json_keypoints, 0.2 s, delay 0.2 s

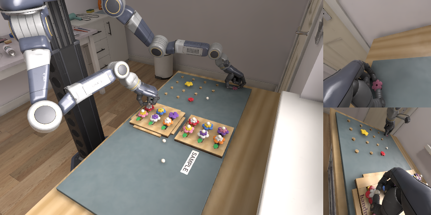R 364 23 52, 0 0 -100, 71 71 0, 3, tips 18 34 106, 19 58 108, 7 45 63, -10 43 56, -22 42 50. L 665 402 11, 10 -14 -98, -85 -52 -1, 11, tips 18 -29 106, 18 -64 108, 6 -45 63, -10 -42 56, -22 -42 51. Base. Camera 798 -617 614, -40 69 -60, 88 48 -3
{"right": {"points": [363.8, 22.6, 172.1, 355.6, 14.8, 52.1, 371.6, 30.8, 52.1], "thumb": [17.8, 33.7, 106.1], "index": [18.5, 57.9, 107.7], "middle": [6.6, 44.8, 62.9], "ring": [-10.0, 42.6, 55.7], "little": [-22.0, 42.0, 50.5]}, "left": {"points": [652.9, 419.4, 129.2, 652.0, 394.1, 10.9, 678.5, 410.4, 11.3], "thumb": [17.8, -28.5, 106.3], "index": [17.6, -64.1, 107.9], "middle": [6.4, -45.1, 62.7], "ring": [-10.4, -42.3, 56.1], "little": [-22.0, -42.2, 50.8]}, "base": [0.0, 0.0, 0.000]}

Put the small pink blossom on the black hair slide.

{"right": {"points": [363.9, 22.5, 168.6, 356.5, 15.6, 48.6, 370.7, 29.8, 48.6], "thumb": [18.5, 37.7, 104.5], "index": [19.3, 53.2, 105.5], "middle": [6.6, 44.3, 63.5], "ring": [-10.1, 42.8, 55.6], "little": [-21.7, 42.1, 50.4]}, "left": {"points": [653.3, 419.4, 128.1, 657.0, 397.0, 9.8, 674.0, 407.4, 10.1], "thumb": [17.6, -30.4, 104.5], "index": [18.5, -58.2, 105.7], "middle": [6.4, -44.4, 63.1], "ring": [-10.7, -42.5, 55.9], "little": [-21.3, -41.4, 51.4]}, "base": [0.1, -0.1, 0.000]}
